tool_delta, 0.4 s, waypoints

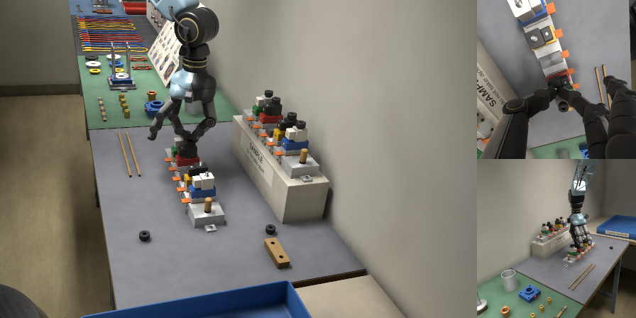R -77 546 1139, -1 100 1, -100 -1 9, 1, tips 0 -12 175, 30 95 176, 0 12 179, -30 95 176. Camera 681, 4 47 88, 100 -9 0

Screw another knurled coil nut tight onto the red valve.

R499499496499501481505t500495500i500527483m500502499r500527483
